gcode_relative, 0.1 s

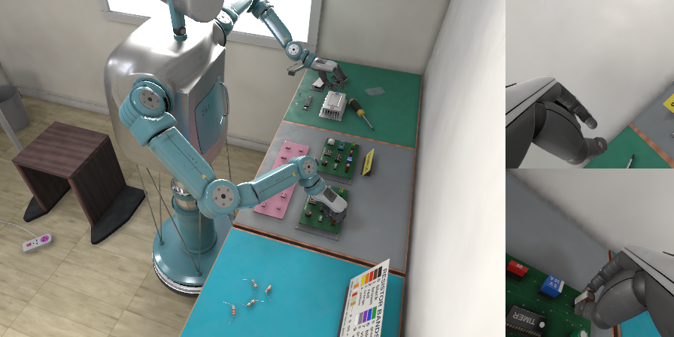R 586 -118 23, 10 -1 -100, 96 -25 10, 1, tips 15 37 123, 16 60 125, 6 45 63. L 481 410 161, 59 -11 -80, -78 14 -60, 7, tips 15 -31 124, 15 -63 125, 6 -44 74. Base. Camera 594 -904 1020, -23 66 -72, 94 33 0

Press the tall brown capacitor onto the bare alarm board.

T1 G91 G1 X0.1 Y-0.1 Z2.2 A0.0 B0.0 C0.0 S0.0
T2 G91 G1 X0.0 Y0.0 Z0.0 A0.0 B0.0 C0.0 S7.5
